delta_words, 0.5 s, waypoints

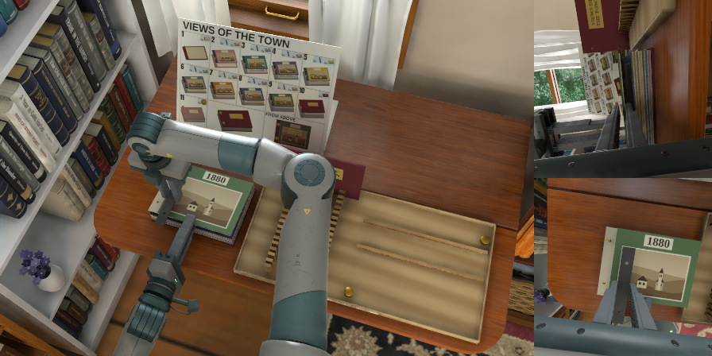R -283 1202 645, 0 100 0, 94 0 -33, 23. L -240 1245 590, 30 7 95, 2 100 -8, 12. Base. Camera 1305, -4 87 49, 100 4 0

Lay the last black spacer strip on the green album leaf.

R right 0 close 23 L right 17 down 1 near 33 close 1 B500500500
